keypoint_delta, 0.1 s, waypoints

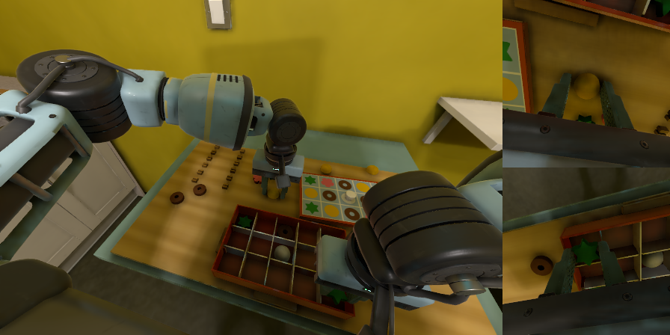R 142 345 72, 0 100 0, -96 0 26, 32. L 61 381 304, -1 100 0, -96 0 27, 39. Base. Head 15 44. Camera 408, 0 69 72, 100 0 0

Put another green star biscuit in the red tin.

R499500500509499498495500502 L499500499506500501497500503 B500501500 E503497
